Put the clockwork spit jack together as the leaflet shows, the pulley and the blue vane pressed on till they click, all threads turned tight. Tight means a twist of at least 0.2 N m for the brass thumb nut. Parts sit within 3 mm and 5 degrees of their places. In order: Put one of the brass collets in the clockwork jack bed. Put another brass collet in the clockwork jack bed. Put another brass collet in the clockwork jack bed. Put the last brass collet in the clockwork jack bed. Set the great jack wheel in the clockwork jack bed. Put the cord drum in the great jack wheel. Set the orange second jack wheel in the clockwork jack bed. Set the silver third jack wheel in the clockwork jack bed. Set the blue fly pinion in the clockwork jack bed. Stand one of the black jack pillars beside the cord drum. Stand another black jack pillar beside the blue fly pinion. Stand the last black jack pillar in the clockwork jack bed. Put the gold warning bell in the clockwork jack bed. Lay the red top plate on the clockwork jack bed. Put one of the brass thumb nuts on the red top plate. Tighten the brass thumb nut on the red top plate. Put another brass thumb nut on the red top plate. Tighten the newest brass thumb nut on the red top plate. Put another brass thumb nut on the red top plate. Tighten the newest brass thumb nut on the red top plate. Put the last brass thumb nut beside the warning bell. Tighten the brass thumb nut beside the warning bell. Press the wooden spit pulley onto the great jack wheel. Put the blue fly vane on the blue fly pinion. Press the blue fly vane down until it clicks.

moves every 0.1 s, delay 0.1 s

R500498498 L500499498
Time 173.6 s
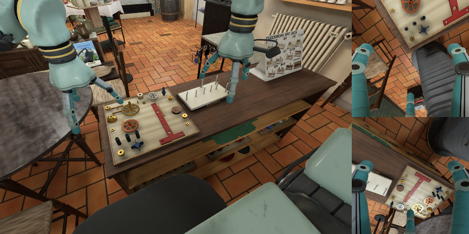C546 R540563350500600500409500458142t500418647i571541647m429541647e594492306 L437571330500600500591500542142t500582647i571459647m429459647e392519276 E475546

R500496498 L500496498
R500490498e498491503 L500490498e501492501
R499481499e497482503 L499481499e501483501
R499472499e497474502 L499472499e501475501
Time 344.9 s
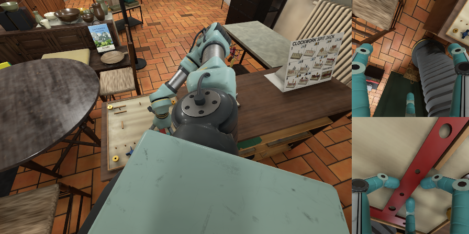C553 R485662349500600500596501529040t500470633i524514632m477513632e533558374 L385571258500600500534500594142t500582647i571459647m429459647e391518188 E429553

R501501499499500503500i496498500m504498500
R501501500499500504500i496498500m504498500
R501501500499500504500i496498501m504498501
R500501499499500502500i497498501m499500501
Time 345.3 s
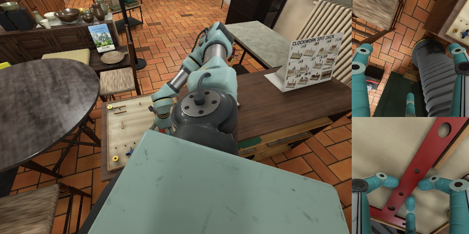C553 R485662349496600499596504529036t500468633i520512632m481512632e534557373 L385570258500600500534500594142t500582647i571459647m429459647e391518188 E429553

R500500499500500499500i497498501
R500501499500500501500i497497501
R500502499499500503500i497497501
R501501498499500502500i497497500
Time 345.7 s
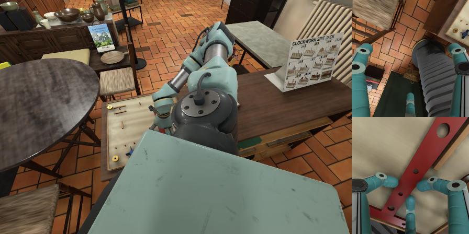C553 R485662349495600498596505528034t500468634i517511632m480512632e535557373 L385571258500600500534500594142t500582647i571459647m429459647e391518188 E429553

R501501498500500500500i497497501
R500502498500500501500t500504499i497497499m503498499
R500502498499500503500t500511495i490493493m511494493
R501502498499500502500t500516492i484489487m518490488
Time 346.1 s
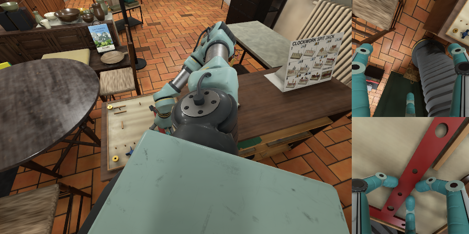C553 R485662349493600498596507528031t500468634i515510632m481511631e536557373 L385570258500600500534500594142t500582647i571459647m429459647e391518188 E429553

R501501498500500500500t500517492i483488486m517490488
R501500498500500500500t500516492i489487490m510489493
R502500498499500502500i494487493m504489496
R502501498499500503500i494486492m504488495
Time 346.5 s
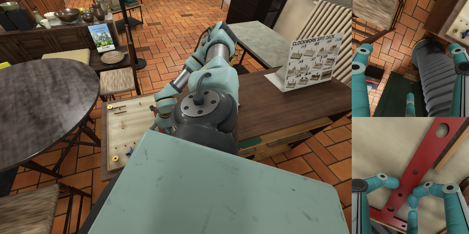C553 R485663349491600498596509528021t500470632i506511628m492511627e537557373 L385570258500600500534500594142t500582647i571459647m429459647e391518188 E429553

Rt500517490i494485492
R501499498
R501497498t500517490i495485492m503488495
R500495498
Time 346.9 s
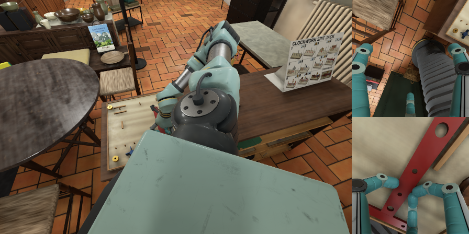C553 R485663349489599497595512528020t500469633i506510628m492510627e538556372 L385570258500600500534500594142t500582647i571459647m429459647e391518188 E429553

R500493498t500517491i491489490m508491492
hold
R501495499
R500496499
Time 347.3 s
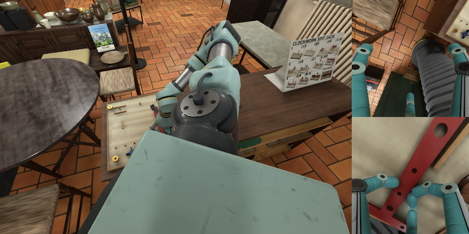C553 R485662349489599497595511528019t500469634i505509628m492509627e539556372 L385570258500600500534500594142t500582647i571459647m429459647e391518187 E429553

R500495499
R500493499
R501491499
R501489499
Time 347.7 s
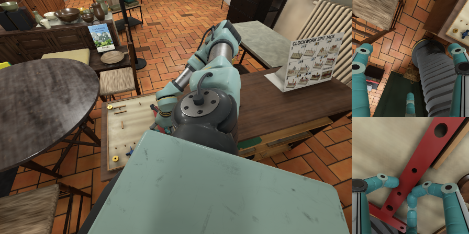C553 R485661349489599497595511528019t500469634i505509628m492509627e540556372 L385570258500600500534500594142t500582647i571459647m429459647e391518187 E429553

R501488498
R500489498
hold
hold
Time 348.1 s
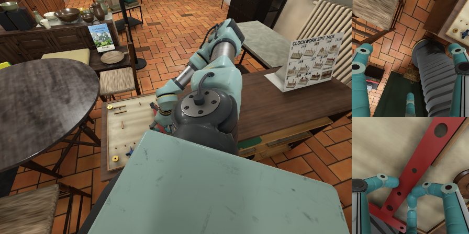C553 R485658349489599497595511528019t500469634i505509628m492509627e542555371 L385570258500600500534500594142t500582647i571459647m429459647e391518187 E429553

R501497499
hold
R501495499
R501485499500502500500
R500473499500506500500
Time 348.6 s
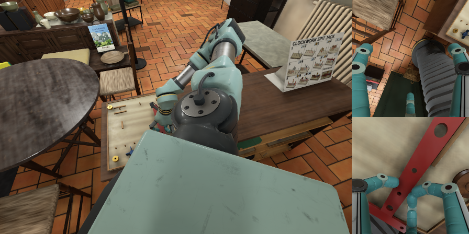C553 R485657349489599497595511528019t500469634i506509628m492509627e542554371 L385570258500600500534500594142t500582647i571459647m429459647e391518187 E429553

R501464499500517501500
R501462498500529501500
R501462498500537501500t500519488i490489490m509491492
R501463499500540501500
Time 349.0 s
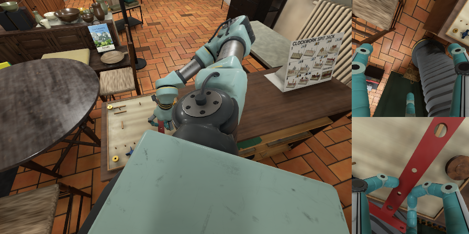C553 R485646349488599499599512506019t500469634i506508628m492508627e548552369 L385570258500600500534500594142t500582647i571459647m429459647e391518187 E429553

R504463502500540501500e518497493
R509465505500540501500e521499490
R515470509501540501500e525500487
R521477513501541501500
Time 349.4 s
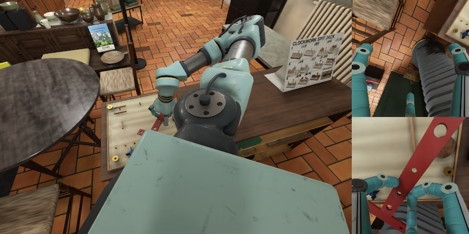C553 R487634350489599505590513459019t500469635i505508628m492508627e556550365 L385570258500600500534500594142t500582647i571459647m429459647e391518187 E429553

R525483516501541501500
R527488519501540500500
R528491520501540500500
R528493520501540500500e521503485
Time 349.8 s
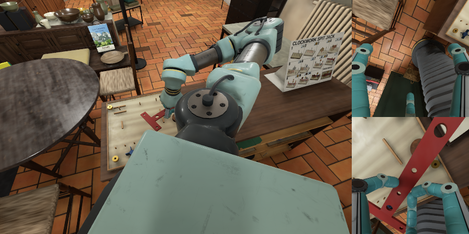C553 R495629357492599511560514421019t500469635i505508628m492508627e565549360 L385570258500600500534500594142t500582647i571459647m429459647e391518187 E429553

R528493520501540501500e521505484
R528493520501540500500e517505485
R528493520501540500500e516505486
R528493520501541500500e512505488
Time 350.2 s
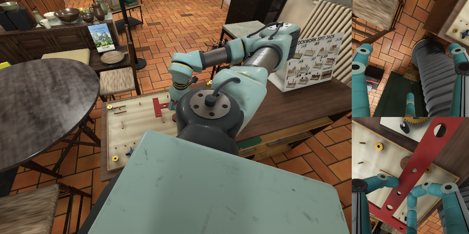C553 R505627364498599514516514402019t500469635i505508628m492508627e573550353 L385570258500600500534500594142t500582647i571459647m429459647e391518187 E429553

R528493520502541500500e512507488
R528493520502540499500
R528493520502540499500
R528493520501540499500
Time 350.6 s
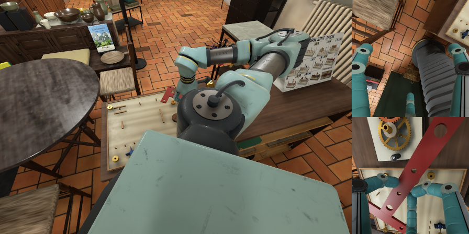C553 R514626372506599515467516407019t500469635i505508628m492508627e578553348 L385571258500600500534500594142t500582647i571459647m429459647e391518187 E429553

R527492520501540500500
R527492521501540500500e504506495
R528492521501540499500e502507497
R528493520501540499500
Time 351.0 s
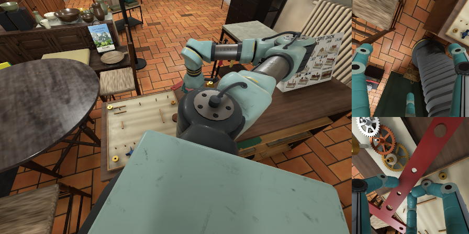C553 R524624379513599511428516433019t500469635i505508628m492508627e581554346 L384571258500600500534500594142t500582647i571459647m429459647e391518187 E429553

R528492520501540499500
R528492520501540499500
R528492521500541498500
R528493521500541498500e497505503
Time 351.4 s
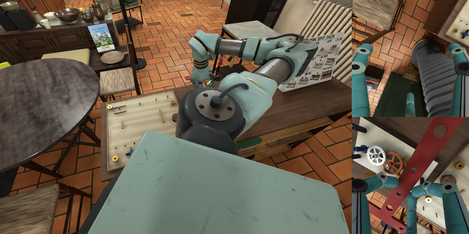C553 R534622386517598503405518475019t500469635i505508628m492508627e582555344 L384570258500600500534500594142t500582647i571459647m429459647e391518187 E429553

R528493521500540498500
R528493521501540499500
R529492521501540499500
R529493521500540499500
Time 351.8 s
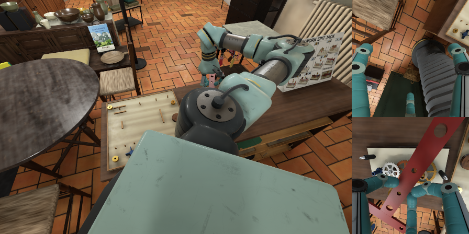C553 R544621394518598494405519523019t500469635i505508628m492508627e581557345 L384571258500600500534500594142t500582647i571459647m429459647e391518187 E429553

R529495520500540499500
R528499520500540499500e490509510
R525508517500540499500
R520517514499540499500
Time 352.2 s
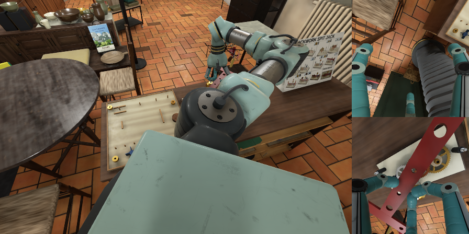C553 R554621401514598486427520565019t500469635i505508628m492508627e579558347 L384570258500600500534500594142t500582647i571459647m429459647e391518187 E429553

R513524508499537499500
R507525504500533499500
R503517500500522499500
R501507499
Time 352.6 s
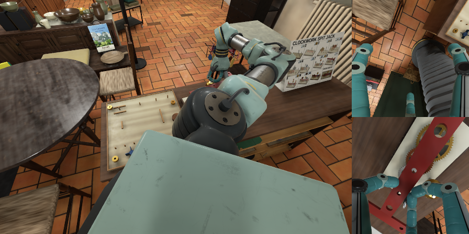C553 R558629404507598480462521590019t500469635i505508628m492508627e576564349 L384570257500600500534500594142t500582647i571459647m429459647e391518187 E429553

hold
hold
hold
R501506499
R501514499499499499500
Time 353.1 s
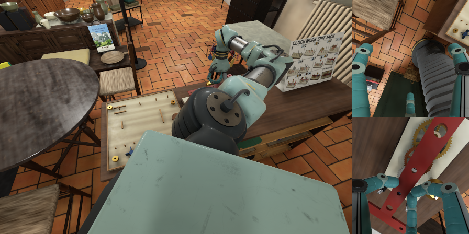C553 R558631404506598479467522592019t500469635i505508628m492508627e575566349 L384570257500600500534500594142t500582647i571459647m429459647e391518187 E429553

R500521499
R500521499
R500518499
R501513498499500500500e493512502
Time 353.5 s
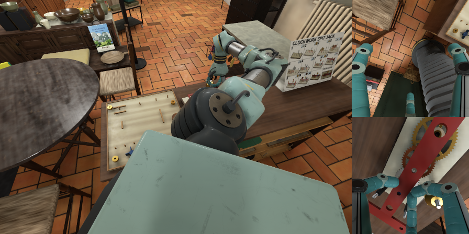C553 R558638404507597478466523591019t500469635i505508628m492508627e573569350 L384570258500600500534500594142t500582647i571459647m429459647e391518187 E429553

R500508498e494510501
R500506498e495507501
R500507499
R500508499
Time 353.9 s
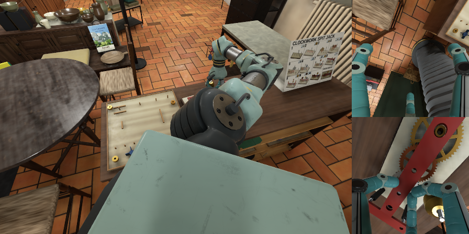C553 R558642404507597477466524591019t500469635i505508628m492508627e572573350 L384570257500600500534500594142t500582647i571459647m429459647e391518187 E429553

R500508499
R500508499
hold
R501501498
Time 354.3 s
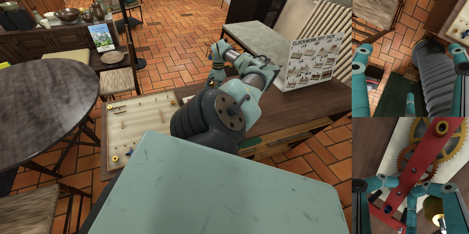C553 R558646404507597477466524591019t500469635i505508628m492508627e571575350 L384570257500600500534500594142t500582647i571459647m429459647e391518187 E429553

hold
hold
R501502498t500517490i492492493m507493495
R501502498501500500500t500510494i504499500m496499501
Rt500502498i517507505m484506506
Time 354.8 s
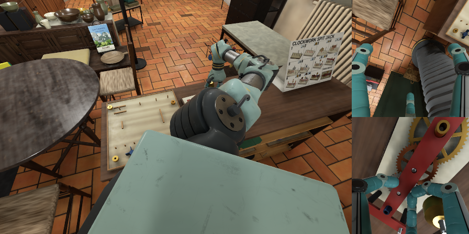C553 R558646405507597477466524591019t500469635i505508627m492508627e571575351 L384570258500600500534500594142t500582647i571459647m429459647e391518188 E429553

Rt500498499i522510506m480509507
Ri523510506m479509506
Ri512504503m489505503
Rt500498502i505500501m496501501
